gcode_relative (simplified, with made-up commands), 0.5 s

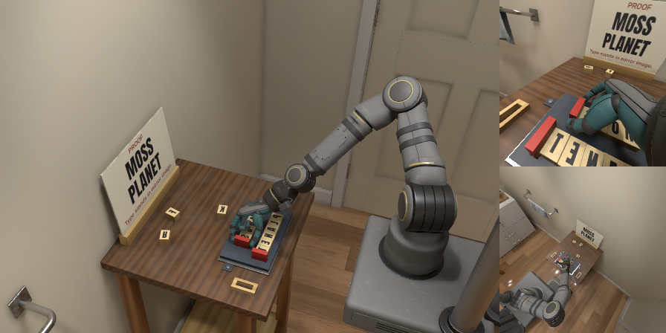R 462 52 34, 0 59 -81, 100 2 2, 25, tips 16 15 104, 13 65 105, 6 38 53. Base. Camera 158 845 1021, 26 -71 -66, -94 -35 1

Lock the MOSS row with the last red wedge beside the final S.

G91 G1 X1.2 Y-8.1 Z33.8 A0.0 B0.0 C0.0 S43.7
M100 (thumb) -2.2 -12.5 0.0
M100 (index) -0.2 12.3 0.3
M100 (middle) 0.0 -2.1 8.6
